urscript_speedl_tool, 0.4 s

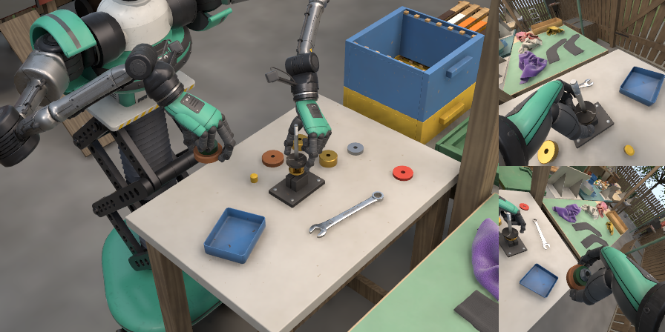R -127 825 1039, 0 100 1, 94 0 -34, 50, tips 15 13 125, 24 78 125, 6 78 126, -10 43 56, -22 42 51. L 57 1025 1244, -35 91 -24, -57 0 82, 39, tips 15 -9 124, 15 -84 125, 6 -44 74, -10 -40 66, -22 -39 60. Base. Camera 1941, -4 64 77, 100 6 0

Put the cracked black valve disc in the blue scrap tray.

speedl(in_tool([0.000, 0.000, 0.000, 0.00, 0.00, 0.00]), a=5) # right
rq_move(162) # right
set_thumb([0.000, 0.000, 0.000]) # right
set_index([0.000, 0.000, 0.000]) # right
set_middle([0.000, 0.000, 0.000]) # right
set_ring([0.000, 0.000, 0.000]) # right
set_little([0.000, 0.000, 0.000]) # right
speedl(in_tool([0.000, 0.000, 0.003, 0.00, 0.00, 0.00]), a=5) # left
rq_move(171) # left
set_thumb([0.001, -0.015, 0.000]) # left
set_index([0.000, 0.015, 0.000]) # left
set_middle([0.000, 0.000, 0.000]) # left
set_ring([0.000, 0.000, 0.000]) # left
set_little([0.000, 0.000, 0.000]) # left
set_base([0.000, 0.000, 0.000])
